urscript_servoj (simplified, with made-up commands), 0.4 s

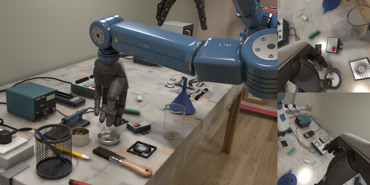R joints 56 44 -32 116 48 -104 42, 730 -280 331, 0 0 -100, 100 0 0, 136, tips 21 -15 175, 30 148 177, 6 149 178, -18 150 173, -40 147 146. L joints 69 5 -56 40 64 -86 -62, 897 66 60, 1 41 -91, 0 91 41, 38, tips 22 -38 176, 30 -97 178, 6 -99 178, -18 -96 172, -39 -99 155. Torso joints 347. Camera 691 920 484, 14 -93 -35, -98 -18 8
right: servoj([0.9855, 0.7626, -0.5608, 2.0219, 0.8449, -1.8098, 0.7280])
right: rq_move(0)
right: set_thumb([0.021, -0.015, 0.175])
right: set_index([0.030, 0.148, 0.177])
right: set_middle([0.006, 0.149, 0.178])
right: set_ring([-0.018, 0.150, 0.173])
right: set_little([-0.040, 0.147, 0.146])
left: servoj([1.2126, 0.0786, -0.9796, 0.7020, 1.1087, -1.5088, -1.0795])
left: rq_move(183)
left: set_thumb([0.022, -0.038, 0.176])
left: set_index([0.030, -0.097, 0.178])
left: set_middle([0.006, -0.099, 0.178])
left: set_ring([-0.018, -0.096, 0.172])
left: set_little([-0.039, -0.099, 0.155])
set_torso([0.347])

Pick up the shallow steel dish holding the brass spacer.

left: servoj([1.2005, 0.0669, -0.9810, 0.6738, 1.1008, -1.4835, -1.0965])
left: rq_move(202)
left: set_thumb([0.022, -0.042, 0.176])
left: set_index([0.030, -0.091, 0.178])
left: set_middle([0.006, -0.090, 0.178])
left: set_ring([-0.018, -0.090, 0.172])
left: set_little([-0.039, -0.093, 0.155])
